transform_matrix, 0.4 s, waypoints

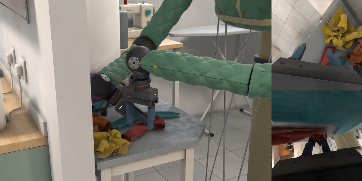R 579 43 33, -70 36 -62, -45 -89 0, 26. L 671 193 86, 0 0 -100, 47 -88 0, 70. Base. Camera 1179 1256 560, -40 -87 -30, -90 43 -2
right matrix: 0.548 -0.454 -0.703 0.579 -0.283 -0.891 0.355 0.043 -0.787 0.004 -0.617 0.033; gripper: 0.026
left matrix: 0.880 0.475 0.002 0.671 0.475 -0.880 -0.004 0.193 0.000 0.005 -1.000 0.086; gripper: 0.070
base: 0.000 0.000 0.000

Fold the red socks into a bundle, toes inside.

right matrix: 0.682 -0.407 -0.608 0.596 -0.297 -0.914 0.277 0.013 -0.668 -0.008 -0.744 0.059; gripper: 0.042
left matrix: 0.880 0.475 -0.005 0.671 0.475 -0.880 -0.009 0.191 -0.009 0.005 -1.000 0.084; gripper: 0.066
